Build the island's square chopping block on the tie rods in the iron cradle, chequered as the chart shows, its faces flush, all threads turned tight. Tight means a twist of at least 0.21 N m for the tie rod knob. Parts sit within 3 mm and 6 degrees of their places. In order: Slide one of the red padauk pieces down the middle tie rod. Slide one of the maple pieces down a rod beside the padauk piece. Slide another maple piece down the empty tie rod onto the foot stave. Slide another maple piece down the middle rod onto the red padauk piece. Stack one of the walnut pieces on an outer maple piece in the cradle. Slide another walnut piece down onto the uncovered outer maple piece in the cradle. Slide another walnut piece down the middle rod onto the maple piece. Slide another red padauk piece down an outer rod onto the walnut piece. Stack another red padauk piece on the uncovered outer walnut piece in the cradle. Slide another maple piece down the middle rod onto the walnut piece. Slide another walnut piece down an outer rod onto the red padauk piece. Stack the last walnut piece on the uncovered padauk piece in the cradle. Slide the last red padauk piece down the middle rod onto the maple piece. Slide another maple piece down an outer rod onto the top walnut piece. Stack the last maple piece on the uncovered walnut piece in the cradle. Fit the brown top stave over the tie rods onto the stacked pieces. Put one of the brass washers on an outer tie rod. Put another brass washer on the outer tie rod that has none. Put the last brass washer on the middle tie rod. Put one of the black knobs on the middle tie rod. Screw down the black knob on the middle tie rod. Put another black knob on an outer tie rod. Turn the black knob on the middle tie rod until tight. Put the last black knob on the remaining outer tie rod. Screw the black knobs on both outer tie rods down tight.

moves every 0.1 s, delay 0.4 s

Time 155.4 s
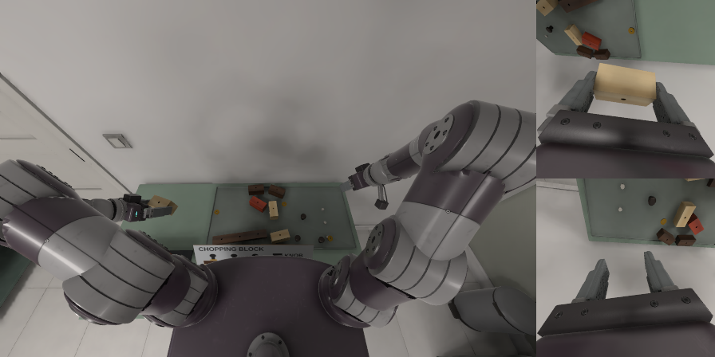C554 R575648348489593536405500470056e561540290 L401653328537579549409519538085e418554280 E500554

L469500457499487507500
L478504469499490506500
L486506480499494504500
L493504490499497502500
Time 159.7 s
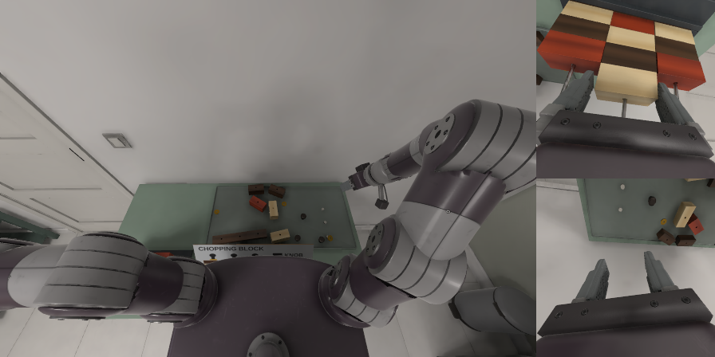C554 R575647348489593536405500470056e561539290 L371688295498585553400499498094e401576262 E500554

R466528532497485502500 L502470473
R462534537497482502500 L498471473499500501462
R460539537498481501500 L478478474495500507500
R460541534499482501500 L455486476490499515500
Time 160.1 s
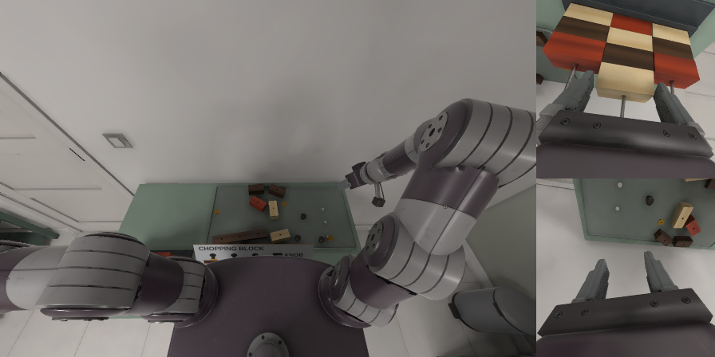C554 R571650352486593534406499465056e562541293 L371684292498585553400499498094e402574261 E500554

R459544532500483501500 L439491476486498521500
R460545529501483501500 L431492477483497524500
R460547527502484501500e491526520 L428490478480497524500e497510510
R461546524503485500500 L431488480479497523500
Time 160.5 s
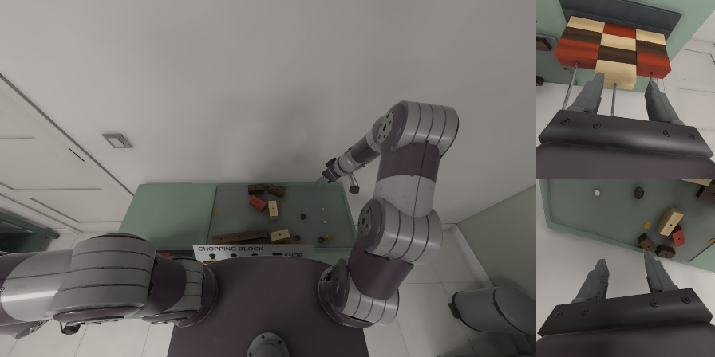C554 R554666367477594524419495442056e559553312 L363673280490587549400490498056e405565255 E500554

R467541519502487500500 L442489488479497518500
R472533514503489501500 L453490496479497514500
R474528512504490501500 L458491501480498512500
R477526510503492501500 L467497511482500508500
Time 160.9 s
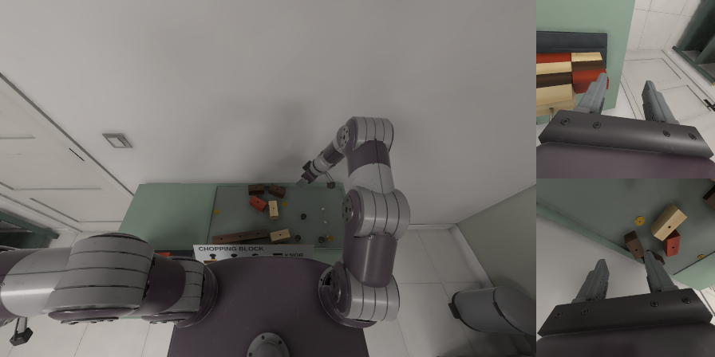C554 R537686379471594518435495424056e552572329 L334670271459588525409458502056e405567257 E500554

R480525508503493501500 L481505524483501502500
R482524507503494501500 L490510531483501498500
R485523506503495500500 L500515539485503495500
R489520504503496500500 L512522549488506492500
